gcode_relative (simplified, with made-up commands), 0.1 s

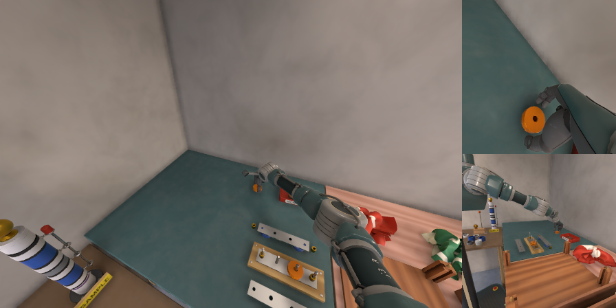R 755 -166 806, -1 0 -100, 100 -4 -1, 64, tips 15 7 124, 24 86 125, 7 86 125, -10 41 66, -22 39 59. Base. Camera 143 -5 1453, 82 -1 -57, -2 -100 0

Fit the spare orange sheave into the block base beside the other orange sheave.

G91 G1 X-0.4 Y0.1 Z-0.9 A0.0 B0.0 C0.0 S63.7
